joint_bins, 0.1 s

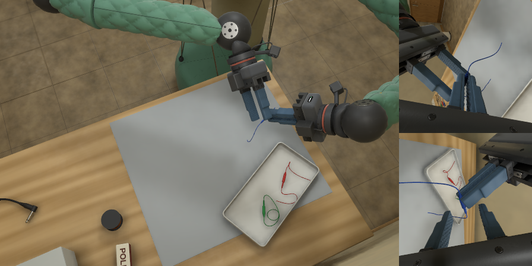R joints 89 5 -86 107 -141 60 -38, 666 389 144, 54 66 -51, 15 53 84, 45. L joints 28 71 -13 110 -51 78 22, 651 416 142, 7 -85 -52, 15 52 -84, 6. Torso joints 531. Camera 1090 463 914, -37 -21 -90, -48 88 -1

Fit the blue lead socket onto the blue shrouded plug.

130 130 129 132 132 131 128 104 128 128 128 128 128 128 128 0 128
